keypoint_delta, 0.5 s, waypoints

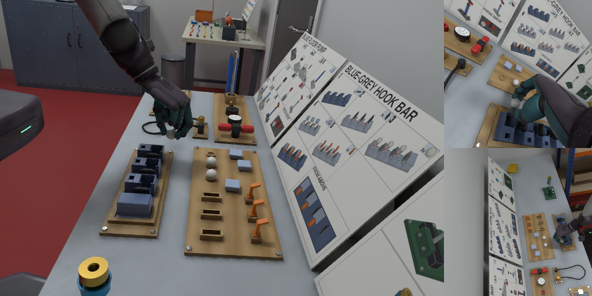R -81 347 721, 1 100 0, 99 -1 -15, 18, tips 15 28 124, 24 61 126, 7 62 126, -10 42 58, -22 41 53. Camera 424, 5 47 88, 99 -10 0

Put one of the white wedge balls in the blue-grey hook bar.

R467524486512500494484500506t500508498i499497499m500495498r500500500l500500500
